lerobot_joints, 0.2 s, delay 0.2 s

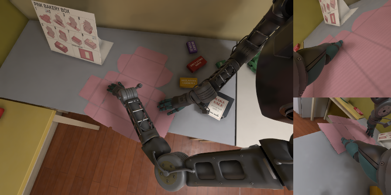R joints -3 4 -61 109 -24 -76 41, 298 105 772, -2 -1 -100, 94 33 -2, 30, tips 56 104 74, 27 143 97, 5 155 101, -18 145 98. L joints 53 30 -77 75 38 -44 37, 630 115 769, 0 1 -100, -94 34 1, 31, tips 55 -104 75, 27 -144 96, 5 -155 100, -17 -145 97. Torso joints 608. Base. Camera 349 318 1545, 17 -28 -95, -95 -29 -9
{"right_j1.pos": -3.3, "right_j2.pos": 4.1, "right_j3.pos": -60.5, "right_j4.pos": 108.9, "right_j5.pos": -24.0, "right_j6.pos": -76.3, "right_j7.pos": 41.0, "right_grip.pos": 32, "right_thumb_x.pos": 55.6, "right_thumb_y.pos": 103.7, "right_thumb_z.pos": 74.3, "right_index_x.pos": 26.7, "right_index_y.pos": 143.5, "right_index_z.pos": 96.9, "right_middle_x.pos": 4.8, "right_middle_y.pos": 154.6, "right_middle_z.pos": 100.5, "right_ring_x.pos": -17.7, "right_ring_y.pos": 144.6, "right_ring_z.pos": 97.6, "left_j1.pos": 52.9, "left_j2.pos": 29.6, "left_j3.pos": -77.3, "left_j4.pos": 74.7, "left_j5.pos": 38.5, "left_j6.pos": -44.2, "left_j7.pos": 36.7, "left_grip.pos": 32, "left_thumb_x.pos": 55.1, "left_thumb_y.pos": -103.9, "left_thumb_z.pos": 74.5, "left_index_x.pos": 26.9, "left_index_y.pos": -144.4, "left_index_z.pos": 96.1, "left_middle_x.pos": 5.2, "left_middle_y.pos": -154.9, "left_middle_z.pos": 99.8, "left_ring_x.pos": -17.4, "left_ring_y.pos": -144.7, "left_ring_z.pos": 97.4, "t1.pos": 608.4, "forward.pos": 0.0, "left.pos": 0.0, "turn_left.pos": 0.0}

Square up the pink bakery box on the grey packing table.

{"right_j1.pos": -1.6, "right_j2.pos": 0.1, "right_j3.pos": -60.4, "right_j4.pos": 104.5, "right_j5.pos": -22.6, "right_j6.pos": -77.4, "right_j7.pos": 40.1, "right_grip.pos": 16, "right_thumb_x.pos": 56.4, "right_thumb_y.pos": 103.9, "right_thumb_z.pos": 74.7, "right_index_x.pos": 26.9, "right_index_y.pos": 143.9, "right_index_z.pos": 96.3, "right_middle_x.pos": 7.1, "right_middle_y.pos": 146.3, "right_middle_z.pos": 109.2, "right_ring_x.pos": -17.4, "right_ring_y.pos": 144.5, "right_ring_z.pos": 97.6, "left_j1.pos": 53.4, "left_j2.pos": 30.4, "left_j3.pos": -77.1, "left_j4.pos": 72.9, "left_j5.pos": 41.8, "left_j6.pos": -44.4, "left_j7.pos": 33.9, "left_grip.pos": 16, "left_thumb_x.pos": 55.4, "left_thumb_y.pos": -103.7, "left_thumb_z.pos": 74.8, "left_index_x.pos": 27.1, "left_index_y.pos": -145.8, "left_index_z.pos": 93.9, "left_middle_x.pos": 0.2, "left_middle_y.pos": -143.3, "left_middle_z.pos": 111.4, "left_ring_x.pos": -18.0, "left_ring_y.pos": -144.8, "left_ring_z.pos": 97.1, "t1.pos": 607.8, "forward.pos": 0.0, "left.pos": 0.0, "turn_left.pos": 0.0}
